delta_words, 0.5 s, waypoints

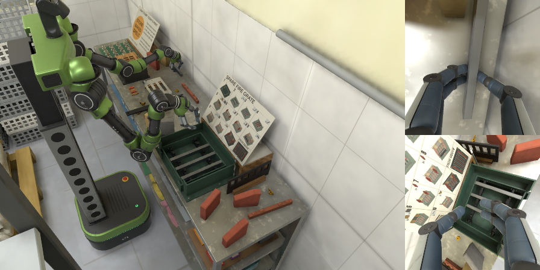R -30 940 1012, 50 87 -2, -53 28 -80, 27, tips 0 -22 145, 12 22 147, -12 22 147. L -187 1230 1937, 3 96 26, 85 -16 49, 13, tips 0 14 144, 12 -15 146, -12 -17 146. Base. Camera 1247, 1 71 70, 100 -1 0

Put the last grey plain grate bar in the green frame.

R right 0 tipleft 1 close 1t500501500i500501499m500501499 L right 19 up 2 near 48 tipnear 2 tipleft 3 close 13t500481491i500516493m500517494 B500500500
